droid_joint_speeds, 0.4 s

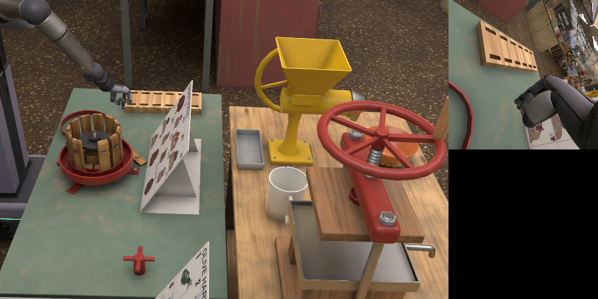R joints 122 48 7 104 -42 9 -40, 490 -270 98, 11 -12 -99, 83 56 2, 0, tips 18 37 68, 15 39 104, 5 37 63, -9 33 56. Torso joints 827. Base. Camera 756 -2003 1225, 6 79 -60, 100 -3 6

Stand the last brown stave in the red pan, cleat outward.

[0.03, 0.08, -0.10, 0.06, 0.78, 0.55, -1.22, 1.00, 0.000, 0.000, 0.000, 0.000, 0.000, 0.000, 0.000, 0.000, 0.000, 0.000, 0.000, 0.000, 0.001, 0.000, 0.000, 0.000]
